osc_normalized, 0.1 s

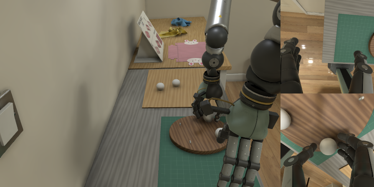R 459 -109 48, 1 1 -100, 80 -60 1, 49, tips 0 -34 145, 23 32 147, 0 32 147, -23 33 147. L 485 346 221, 26 -1 -97, 0 -100 1, 126, tips 0 76 145, 23 -74 147, 0 -74 147, -23 -74 147. Base. Camera 599 802 617, 12 -88 -45, -99 -10 -7

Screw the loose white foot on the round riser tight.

[-0.001, 0.003, 0.003, 0.000, 0.007, -0.004, 0.31, 0.000, 0.018, 0.000, 0.000, -0.019, 0.000, 0.000, -0.015, 0.000, 0.000, -0.019, 0.000, 0.000, 0.000, 0.000, 0.000, 0.000, 0.000, -1.00, 0.000, 0.000, 0.000, 0.000, 0.000, 0.000, 0.000, 0.000, 0.000, 0.000, 0.000, 0.000, 0.000, 0.000, 0.000]
